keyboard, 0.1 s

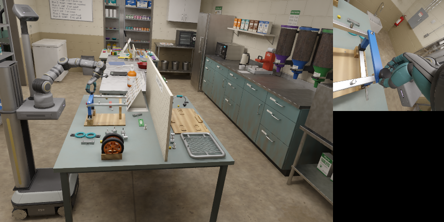R -538 623 1781, 0 100 -1, -61 -1 -79, 28, tips 13 18 105, 18 59 106, 3 59 105. Base. Camera 831, 3 38 92, 100 -8 0

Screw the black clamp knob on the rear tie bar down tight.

> q11 z2 middle 0 1 0
